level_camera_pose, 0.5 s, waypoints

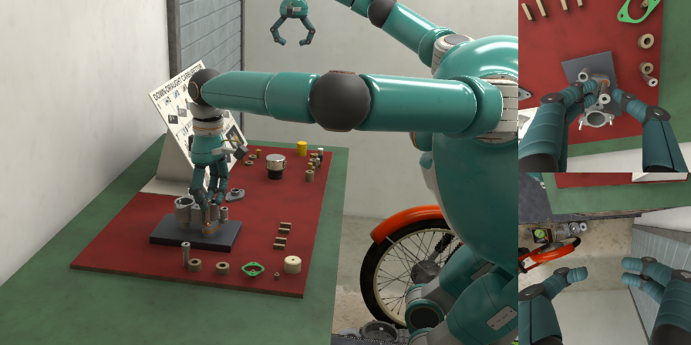R 112 312 1797, -1 100 0, -98 -1 18, 42, tips 0 -30 129, 12 29 130, -12 29 130. L -93 494 1023, 0 100 0, -44 0 -90, 21, tips 0 20 145, 12 -19 147, -12 -19 147. Base. Camera 610, 1 39 92, 100 -2 0
R528578699499600500402499518042t500500500i500500500m500500500 L477623506500600500456500410021t500500500i500500500m500500500 B500500500

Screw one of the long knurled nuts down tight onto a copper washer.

R528578699500600499402500518041m500501500 L477624507500600500546500411021 B501500500
